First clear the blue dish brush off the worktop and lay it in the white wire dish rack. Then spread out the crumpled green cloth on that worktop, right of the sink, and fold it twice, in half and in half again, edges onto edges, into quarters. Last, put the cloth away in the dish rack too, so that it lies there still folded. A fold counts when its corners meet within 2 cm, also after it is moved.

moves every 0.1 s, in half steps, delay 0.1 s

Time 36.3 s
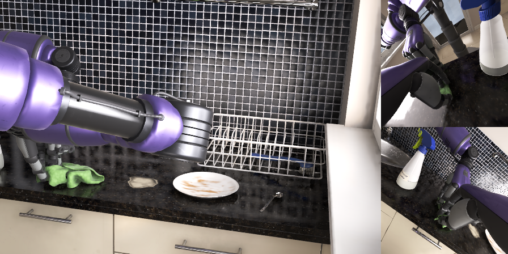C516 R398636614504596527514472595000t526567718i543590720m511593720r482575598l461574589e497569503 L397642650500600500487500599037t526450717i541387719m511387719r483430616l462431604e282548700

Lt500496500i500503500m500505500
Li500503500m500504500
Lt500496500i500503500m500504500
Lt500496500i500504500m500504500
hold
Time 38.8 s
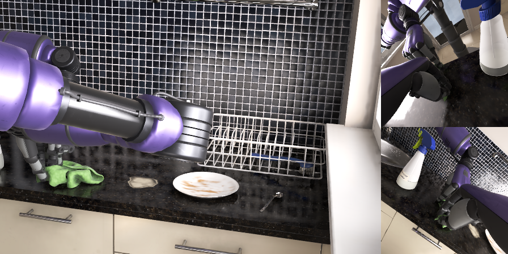C516 R398636614504596527514472595000t526567718i543590720m511593720r482575598l461574589e497569503 L397642650500600500488500599000t526426717i541412718m511402719r483430610l463430599e282548700

Lr500499495l501499496
Lr500499495l500499496
Lr499499495l500499496
Lr499499495l500499496
Lr499498496l500499496
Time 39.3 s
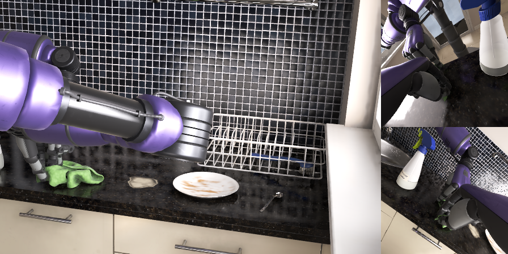C516 R398636614504596527514472595000t526567718i543590720m511593720r482575598l461574589e497569503 L397642650500600500488500599000t526426717i541412718m511401719r483429602l462428592e282548700

Ll500499497
Lr500497498
hold
Lr499497499
R496496497 L498498501r499498499
R498484496 L498480501
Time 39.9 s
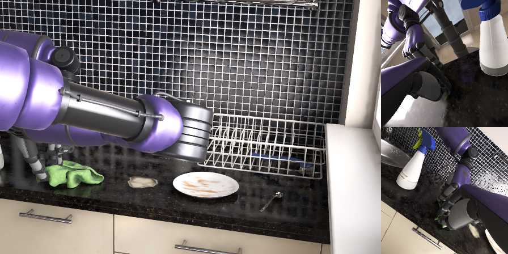C516 R398636614504596527514472595000t526567718i543590720m511593720r482575598l461574589e497569503 L397642650500600500488500599000t526426717i541412719m511401719r482425598l462427589e282548700

R499470494 L498460501
R500460491 L500444500e522488507
R501454493499500498500 L500440500
R507452501 L505438506
R514452506 L509440513498498501500
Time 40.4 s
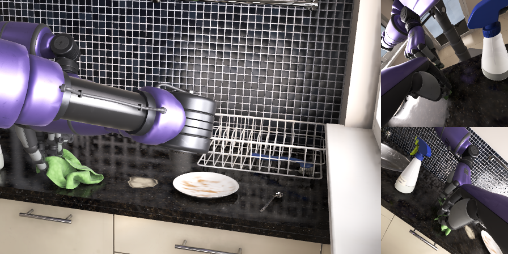C516 R399626613504596528514472595000t526567718i543590720m511593720r482575598l461574589e499562504 L398628651501600500487500599000t526426717i541412719m511401719r482425598l461427589e281543701

R524446515496500500500e524462485 L515440519499490503500
R531440520492500502500e524456485 L519434524501480502500
R542430532489500501500e525442487 L526426532501472502500
R548422540489500501500 L532420540500470500500
R553416545490500503500 L535416545500470500500
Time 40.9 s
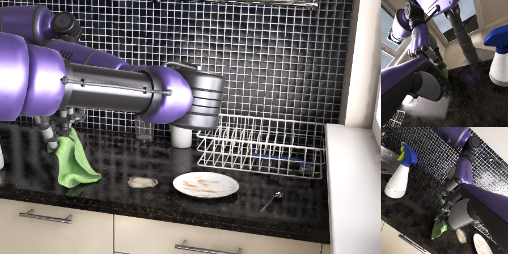C516 R409609620503598520514480597000t526567718i543590720m511593720r482575598l461574589e502547505 L404609658500600499469500595000t526425717i541412719m511401720r482425598l461427589e280539701

R556418543492502502500 L535420545500470500500
R559420544494502501500 L537422544502470499500
R560424545494502501500e511458490 L540424547502472499500
R566432549494502501500e509470491 L546432548504472498500
R572442551496502500500 L554442551504472498500e556490512
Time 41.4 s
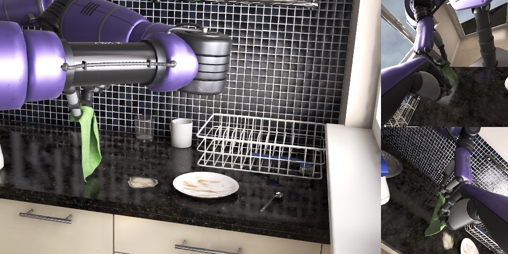C516 R425589632501600510514490599000t526567718i543590720m512593720r482575598l461574589e504531505 L415589671499600499445501583000t526425717i541411719m511401720r482425598l461427589e283535702

R579454551498504501500 L561454552504472498500e567492512
R583462551500504500500 L567462551504474498500e569498511
R588472551499504498500 L569472550504474498500e575502510
R589476553499504498500 L571476553505474497500e577498509
R589476553500506500500 L571476553505476497500e576496508
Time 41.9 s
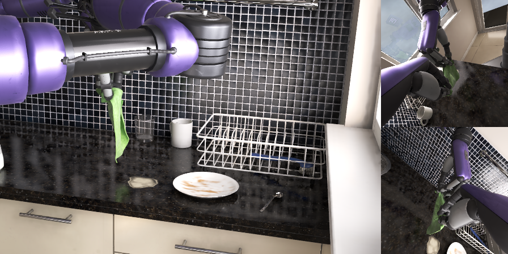C516 R447579647500600504514496599000t526567718i543590720m512594720r482575598l461574589e503524506 L434579684498600498426500568000t525424717i541411719m511401720r482425598l461427589e296532704

R590476552500506500500e493484508 L570476552505476497500e573496505
R592474551501506497500e489444508 L572474551504474495500e553498502
R589476550501506497500e482426509 L569474550506474495500
R583476547503506496500e477442517 L563478548507476496500
R579476542504506495500e476476524 L561478543507478496500
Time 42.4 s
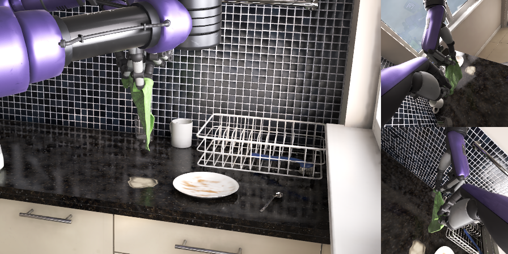C516 R469573661498600499516502599000t526567718i543589720m512593720r482575598l461574589e498508510 L453572697499600497413500550000t525424717i542411719m511401720r482425598l461427589e311529705

R561486531504506495500 L544488531505484497500
R542492521504506495500 L528488524505488497500
R522496507 L511492512
hold
hold
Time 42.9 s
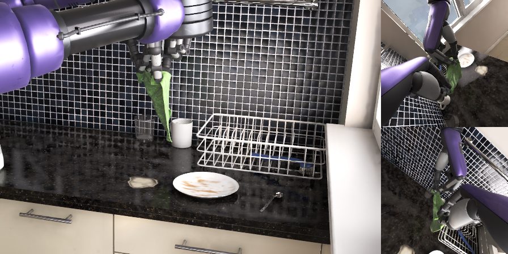C516 R478570667498600500517501599000t526567718i543589720m512594720r482575598l461574589e495507513 L461570702499600498409500542000t525424717i542411719m511401720r482425598l461427589e317528704

hold
L496502505
R503502496
hold
hold
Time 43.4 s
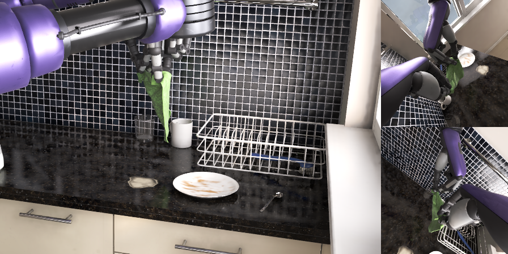C516 R479570667499600501518499598000t526567718i543589720m512594720r482575598l461574589e495507512 L461570703500600499409500542000t526424717i542411719m511401720r482425598l461427589e316528705

hold
hold
hold
hold
hold
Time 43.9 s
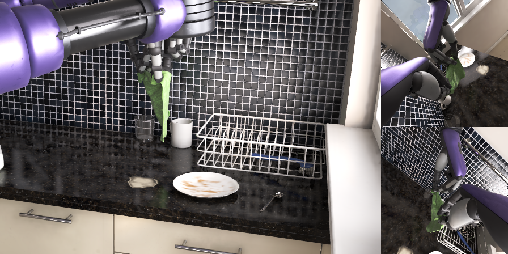C516 R479570667499600501518499598000t526567718i543589720m512594720r482575598l461574589e495507512 L461570703500600499409500542000t526424717i542411719m511401720r482425598l461427589e316528705

hold
hold
hold
hold
hold
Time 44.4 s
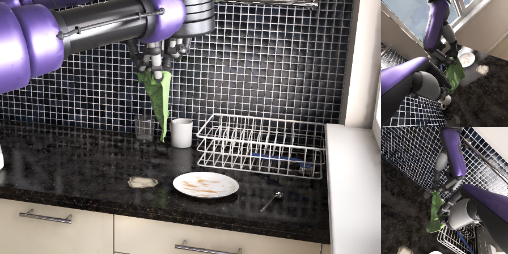C516 R479570667499600501518499598000t526567718i543589720m512594720r482575598l461574589e495507512 L461570703500600499409500542000t526424717i542411719m511401720r482425598l461427589e316528705

hold
hold
hold
hold
hold
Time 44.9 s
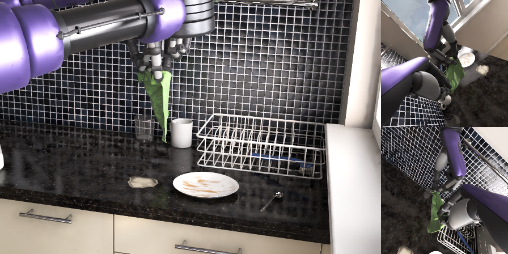C516 R479570667499600501518499598000t526567718i543589720m512594720r482575598l461574589e495507512 L461570703500600499409500542000t526424717i542411719m511401720r482425598l461427589e316528705

hold
hold
hold
hold
hold
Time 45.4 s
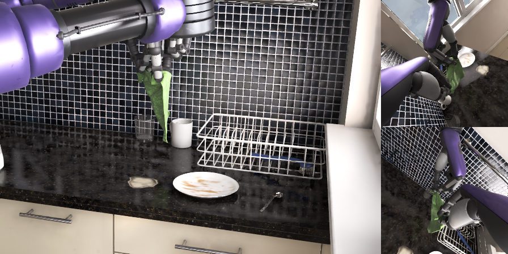C516 R479570667499600501518499598000t526567718i543589720m512594720r482575598l461574589e495507512 L461570703500600499409500542000t526424717i542411719m511401720r482425598l461427589e316528705

hold
hold
hold
hold
hold
L496500500501492502500
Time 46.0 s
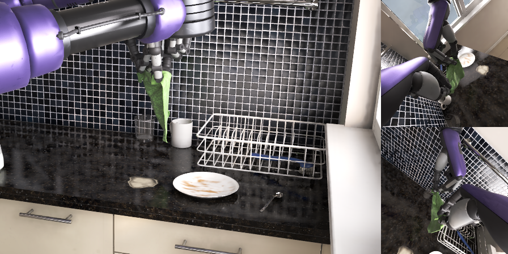C516 R479570667499600501518499598000t526567718i543589720m512594720r482575598l461574589e495507512 L461570703500600499409500542000t526424717i542411719m511401720r482425598l461427589e316528705

L496500502502484504500
L496500502503474505500
L496500502503468505500
L496500502503466505500
L496500502502464508500
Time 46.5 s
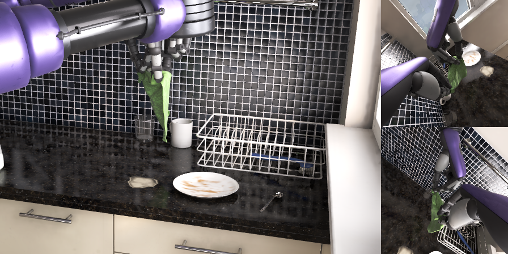C516 R479570667499600501518499598000t526567718i543589720m512594720r482575598l461574589e495507512 L461570703496600499403496522000t526424717i542411719m511401720r482425598l461427589e314526705

L498498501502464508500
L498500501504464507500
L499500503504464507500
L497500504503464510500
L497500504501464511500
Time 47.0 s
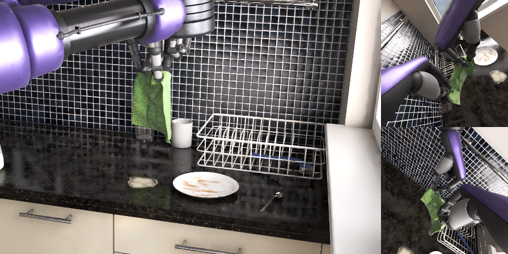C516 R478570667499600501517499598000t526568718i543590720m512594720r482575598l461574589e495507512 L461570702490599496401490488000t525424716i542411719m511401720r482425598l461427589e316523704

L499500503501466511500e554484495
L498500505498466514500
L498500505497466515500
L498502505495468516500
L498502505495468516500
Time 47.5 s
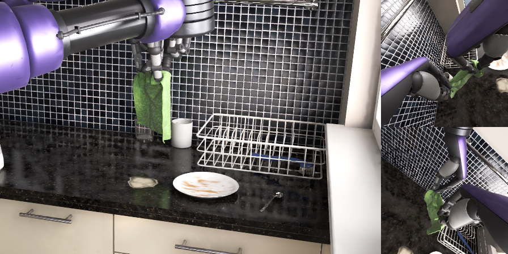C516 R478570667499600501517499598000t526568718i543590720m512595720r482575598l461574589e495507512 L461570702482597487412478458000t525424716i542411719m511401720r482425598l461427589e325519703

L497502508495466516500
L498502505495466516500
L498502505495468516500e569486484
L497502506496472513500
L497500506498478510500
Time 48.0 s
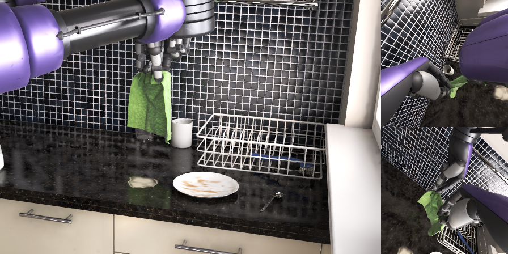C516 R478570667499600501517499598000t526568718i543590720m512595721r482575598l461574589e495507512 L462570702475593472432463437000t525424716i542412719m511401720r482425598l461427589e335515701

L494500505500484509500
hold
L496500505504496503500
hold
hold
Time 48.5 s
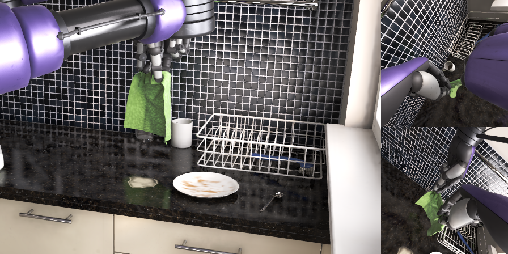C516 R478570667499600501517499599000t526568718i543590720m512595721r482575598l461574589e495507512 L462570701474591468440459431000t525424716i542412718m511401720r482425598l461427589e338514701

hold
hold
hold
R503516494 L493510504504506498500
R499528494 L490524503507514496500
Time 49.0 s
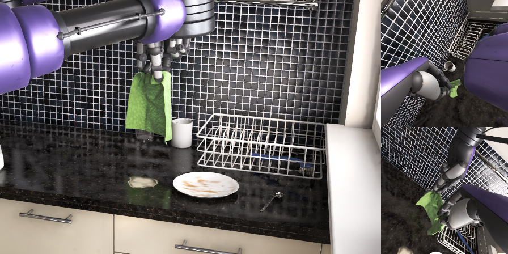C516 R478570667499600501517499599000t526568718i543590720m512595721r482575598l461574589e495507512 L462570701474591469439459432000t525424716i542412718m511401720r482425598l461427589e337515701

R495544494 L486540498510520493500
R489552492 L479548495511524490500
R473558483497504499500 L463552485511528487500
R455558474497506499500 L445554477510528485500
R439558464499508498500 L429556467509524486500e421534509
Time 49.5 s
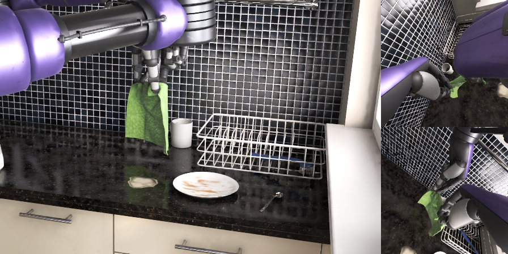C516 R474582666499600500519500598000t525568718i543590720m512595721r482575598l461574589e497512512 L457582700476596484422471445000t525423716i542411719m511401720r482425598l461427589e321522704

R432560461 L422558464505520488500
R435568457496506497500 L424562463502516490500t503481493
R438572460e501548506 L428568466499514494500
R436574464496502500500 L430570469500512496500
R438574463496502500500e501584506 L430568469500512496500
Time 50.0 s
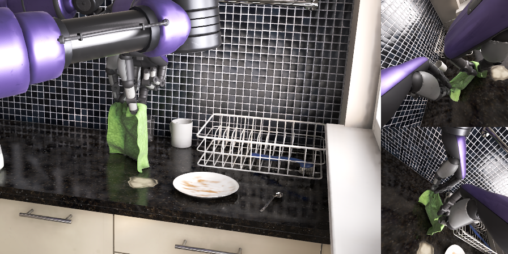C516 R456599657500600502523498597000t525568718i543590720m512595720r482575598l461574589e499518510 L440599691485599494411484458000t525423716i542411719m511401720r482425598l461427589e295529704

R439572462496504500500 L431568466498512496500
R439574462e495586507 L433568467499510498500
R442568467496502500500e492588506 L436566473499508498500
R442570467496504500500e489578508 L438566472499508498500
R442570467 L438568472499508498500
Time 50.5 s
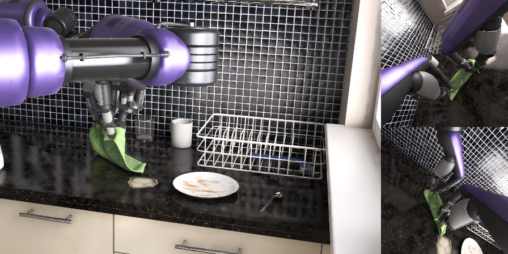C516 R441616648500600502526499597000t525568718i543590720m512595720r482575598l461574589e498537512 L423616683490599497406489467000t525423716i542411719m511401720r482425598l461427589e275534700

R442568467 L439566473499508498500
R448562469497502499500e484578504 L440560472499506498500
R450556470e482590500 L443554473499506498500
R453550470496502500500e483566502 L449546475499504498500
R457542475e484560499 L453540479
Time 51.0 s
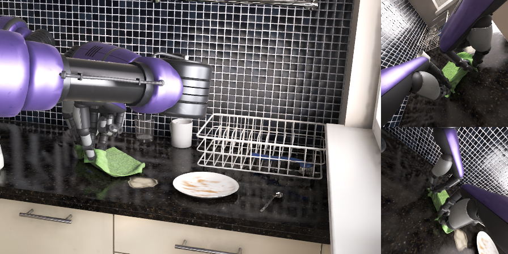C516 R427632641500600501528499596000t525568718i543590720m512595720r482575598l461574589e494552513 L409632675493600498404492474000t526423716i542411719m511401720r482425598l461427589e261534695

R462534479e482570496 L458534484500500500500
R470528482e487556493 L468526485
R485516488 L477514491
R495506494
hold
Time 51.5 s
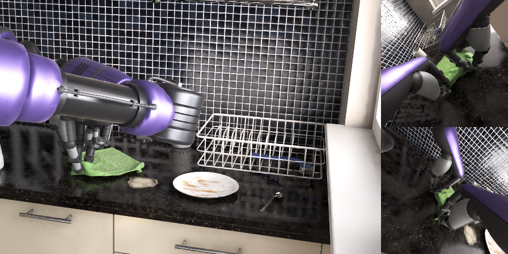C516 R419639637500600501528499596000t525568718i543590720m512595720r482575598l461574589e491562513 L402639671494600498404493474000t526423716i542411719m511401720r482425598l461427589e255534692

hold
R500502496500500500500 Lt503482493
Rt503514495i498497498m499496496r500499503l501499502 Lt502493496i499501498m500505496r500501503l501501503
Rt502494498i499514500m499511498r500498506l502496508 Lt501512501i501487501m500491499r500501507l502503509
Rt501479500i499521501m499522500r500496514l503494511 Lt502522502i503472503m500483500r501506512l501502510
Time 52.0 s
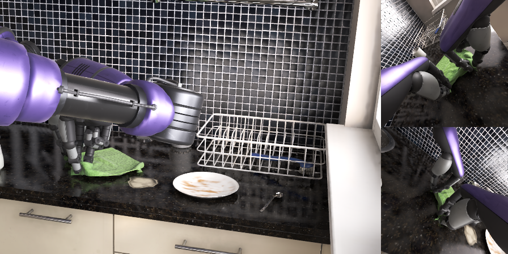C516 R419639637500600501528499596000t525569718i542591720m512596720r482574599l461573590e491562513 L402639671493600497404493474000t526423716i542410718m511401719r482426600l462428590e256534693

Rt501475501i500525500m499519500r500498509l501497511 Lt502523502i500480501m500482500r500504513l501503511
Rt500482501i499516499m500514500r500499504l500499507 Lt500521501i498480499m500489501r500502509
Rt500495500i500508499m500504499r500500504l500500503 Lt499512500i496488498r500500504l501502505
Ri500502500l501500503 Lr500500503
Rm500499500 Lr500500502
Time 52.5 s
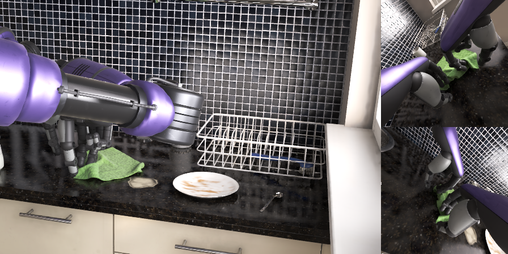C516 R419639637500600500528500596046t526546718i541617719m511618719r483571612l462568603e491562513 L402639672493600498404493474045t527452718i540379719m511382720r483430614l463432604e256534693

Rr500499503 Lm501501499
Rr500499502 Li501500500
Li501502500
Li501503500m500501500
Li501503500
Li500503501
Li500503501m500499500
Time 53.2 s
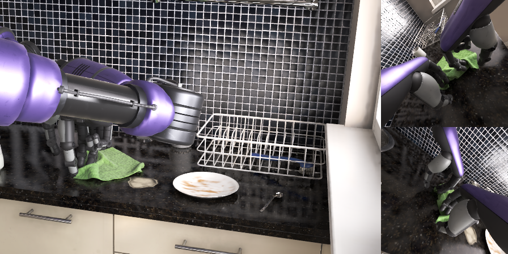C516 R419639637500600500528500596045t526546718i542617720m511617719r483570615l463568605e491562513 L402639672493600498404493474045t526454718i541380719m511384719r483430616l463432604e256534693

hold
R499498498 Li500502500
R499496498
hold
hold
hold
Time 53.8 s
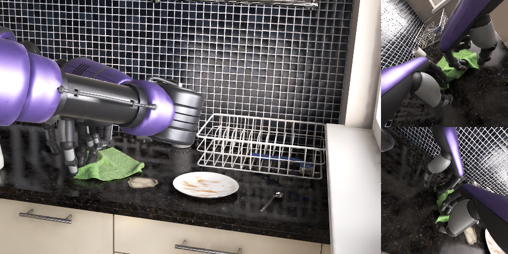C516 R420639637500600500528500596045t526546718i542617720m511617719r483570615l463568605e491562513 L402639672493600498404493474044t526454718i541383720m511383719r483430616l463432604e256534693

R497478499 L499478498
R499456498 L499456498
R504436498 L501438502
R511436499 L508438507502500499500
R536448504498506501500e515480490 L526448525502502499500
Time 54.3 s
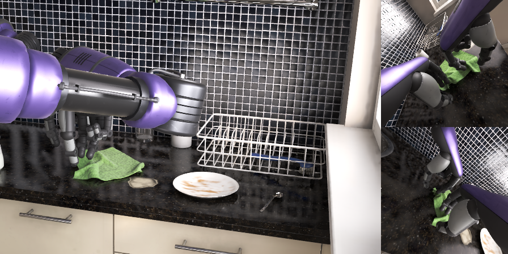C516 R421628637500600501528499596045t526546718i542617720m511617719r483570615l463568605e493555513 L403628672494600498404494474044t526454718i541383720m511383719r483430616l463432604e254532692

R565462507498514501500e518488484 L545462539499506498500
R588476508498516501500e524492476 L563474555499508498500
R600482511500518500500e525494474 L571482562500508496500
R603484512500518500500e525494471 L574482563501508493500
R600486511500518500500e521496475 L574482563503508492500
